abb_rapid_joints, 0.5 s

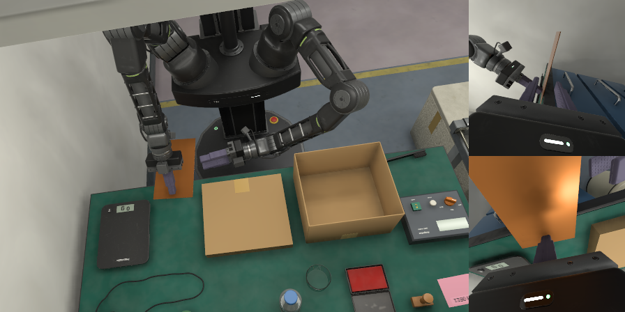R joints -21 33 -40 142 -15 -20 7, 438 -267 817, 44 -3 -90, 8 100 0, 0. L joints 31 90 16 112 -100 -48 69, 339 -151 802, 14 -99 0, 0 0 -100, 40. Torso joints 589. Camera 1009 28 1969, -50 -5 -86, 9 99 -12
T_ROB_R: MoveAbsJ [-21.1,33.2,-39.9,141.7,-14.8,-19.9,6.8], vmax, fine, tool0;
T_ROB_R: g_MoveTo 0.0;
T_ROB_L: MoveAbsJ [31.4,89.5,16.5,111.6,-100.4,-48.3,69.3], vmax, fine, tool0;
T_ROB_L: g_MoveTo 39.9;
Set_torso [588.5];

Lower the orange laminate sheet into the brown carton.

T_ROB_R: MoveAbsJ [-20.6,33.9,-39.5,141.5,-14.9,-19.2,7.0], vmax, fine, tool0;
T_ROB_R: g_MoveTo 0.1;
T_ROB_L: MoveAbsJ [29.0,92.5,19.1,109.2,-97.4,-46.3,68.2], vmax, fine, tool0;
T_ROB_L: g_MoveTo 24.9;
